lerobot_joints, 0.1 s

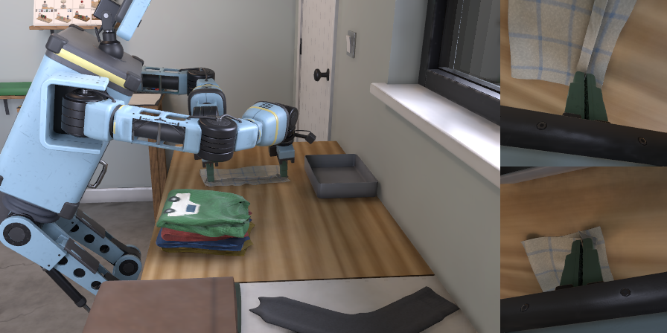R joints 110 21 -84 70 -94 74 -129, 632 -74 27, 9 26 -96, -3 -96 -26, 2. L joints 117 -5 -97 93 -95 96 -84, 398 -68 26, 5 21 -98, -3 -98 -21, 2. Torso joints 363. Base. Camera 268 -1474 602, 17 92 -36, 98 -18 0
{"right_j1.pos": 109.9, "right_j2.pos": 20.5, "right_j3.pos": -84.1, "right_j4.pos": 70.1, "right_j5.pos": -93.9, "right_j6.pos": 73.9, "right_j7.pos": -129.1, "right_grip.pos": 1, "left_j1.pos": 116.5, "left_j2.pos": -4.9, "left_j3.pos": -97.4, "left_j4.pos": 92.7, "left_j5.pos": -95.4, "left_j6.pos": 95.5, "left_j7.pos": -83.7, "left_grip.pos": 2, "t1.pos": 362.9, "forward.pos": 0.0, "left.pos": 0.0, "turn_left.pos": 0.0}

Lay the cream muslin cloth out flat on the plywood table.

{"right_j1.pos": 110.2, "right_j2.pos": 19.9, "right_j3.pos": -84.5, "right_j4.pos": 69.6, "right_j5.pos": -94.2, "right_j6.pos": 74.6, "right_j7.pos": -128.9, "right_grip.pos": 15, "left_j1.pos": 116.4, "left_j2.pos": -4.5, "left_j3.pos": -97.3, "left_j4.pos": 93.1, "left_j5.pos": -95.5, "left_j6.pos": 95.2, "left_j7.pos": -83.7, "left_grip.pos": 8, "t1.pos": 362.9, "forward.pos": 0.0, "left.pos": 0.1, "turn_left.pos": 0.0}
